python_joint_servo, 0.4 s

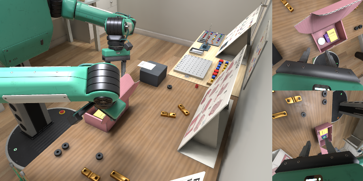R joints 96 25 -95 58 -57 95 -52, 698 -143 193, -33 34 -88, -94 -1 34, 51. L joints 68 35 -61 109 75 -93 34, 573 97 143, 14 -26 -96, -56 -82 14, 52. Torso joints 578. Base. Camera 993 -473 632, -38 68 -63, 86 50 2
right.servo_j([1.673, 0.431, -1.662, 1.013, -0.986, 1.663, -0.913])
right.gripper.move(0.051)
left.servo_j([1.186, 0.607, -1.067, 1.906, 1.313, -1.628, 0.591])
left.gripper.move(0.052)
torso.move(0.578)
base.move(0.000, 0.000, 0.000)

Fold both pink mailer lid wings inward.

right.servo_j([1.673, 0.431, -1.661, 1.010, -0.986, 1.665, -0.914])
left.servo_j([1.274, 0.579, -0.997, 1.519, 1.671, -1.766, -0.287])
left.gripper.move(0.049)
